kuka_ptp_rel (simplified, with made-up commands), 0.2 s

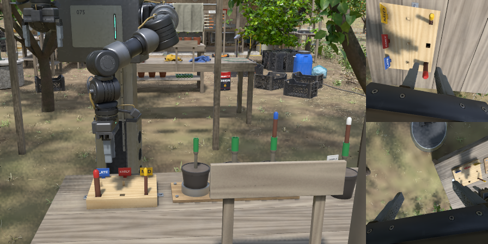R joints 145 15 -119 130 -47 34 -156, 370 -116 487, 0 0 -100, 0 100 0, 110. L joints 85 13 -109 62 -71 4 56, 613 188 165, -1 3 -100, 100 10 0, 36. Torso joints 890. Base. Camera 1736 555 588, -96 -12 -26, -13 99 0

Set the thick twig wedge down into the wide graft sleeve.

R: PTP_REL {A1 -0.03, A2 -0.17, A3 0.06, A4 -0.11, A5 0.01, A6 0.05, A7 0.08}
L: PTP_REL {A1 -1.83, A2 -5.24, A3 -0.02, A4 -7.86, A5 -0.15, A6 1.36, A7 1.88}
